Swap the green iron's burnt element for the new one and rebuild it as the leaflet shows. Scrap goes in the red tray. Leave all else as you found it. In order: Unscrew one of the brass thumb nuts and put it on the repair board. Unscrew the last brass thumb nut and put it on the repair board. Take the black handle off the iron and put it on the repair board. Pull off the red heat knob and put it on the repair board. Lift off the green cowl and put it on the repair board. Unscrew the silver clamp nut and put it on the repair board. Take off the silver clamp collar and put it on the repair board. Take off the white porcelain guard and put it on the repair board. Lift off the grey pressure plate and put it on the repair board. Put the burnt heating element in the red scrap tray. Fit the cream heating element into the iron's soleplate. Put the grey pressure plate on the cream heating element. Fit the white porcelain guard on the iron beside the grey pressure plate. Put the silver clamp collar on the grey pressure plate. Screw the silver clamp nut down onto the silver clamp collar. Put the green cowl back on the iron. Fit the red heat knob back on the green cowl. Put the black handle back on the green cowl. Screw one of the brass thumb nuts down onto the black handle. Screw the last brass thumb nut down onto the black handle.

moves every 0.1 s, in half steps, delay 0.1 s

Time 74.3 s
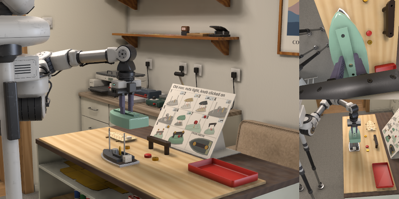C510 R480593694499600500579500561026e395546720

R576520428
R575530430
R570542434
R565554438
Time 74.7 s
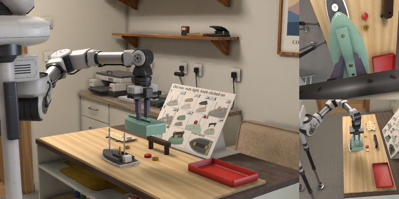C510 R496597679499600500579500561026e416544718

R557570447
R548582457
R530590472
R517590485
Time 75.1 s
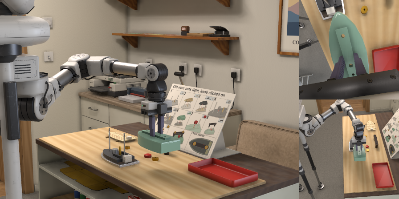C510 R508611668500600500579500561026e433549715

R506580494
R501566498
R498550499
R498538499
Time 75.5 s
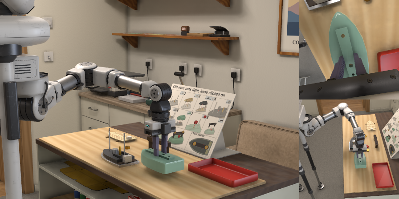C510 R511628666500600500579500561026e437557715

R500522500
R499514502500500500515
R500506500
hold
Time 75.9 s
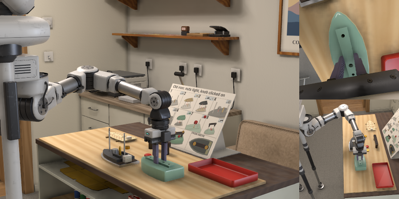C510 R511634666500600500579500561026e438560715

hold
hold
hold
hold
